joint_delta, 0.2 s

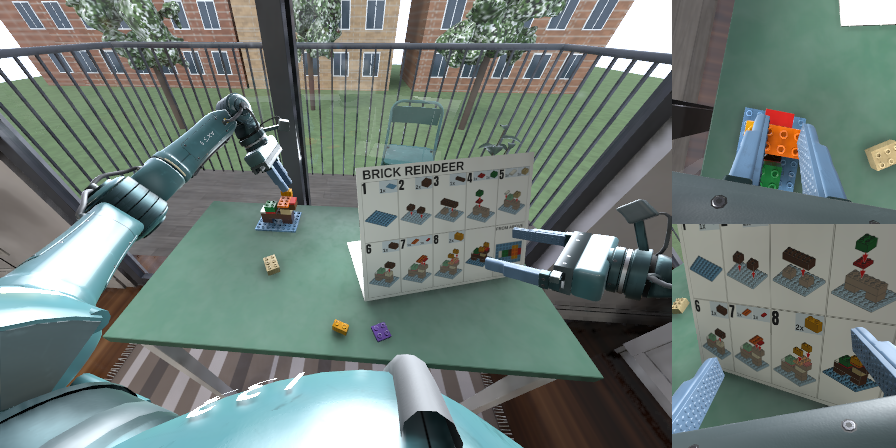R joints 12 36 7 120 -98 74 -31, 464 -205 175, 51 75 -42, 82 -57 0, 110. L joints 73 41 -50 56 -93 96 -68, 596 311 146, 8 -43 -90, -98 -18 0, 26. Torso joints 288. Base. Camera 110 23 483, 72 21 -67, 28 -96 0

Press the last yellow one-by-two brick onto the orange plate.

R500500500501500500501500 L425559532673554478575509 B500500500
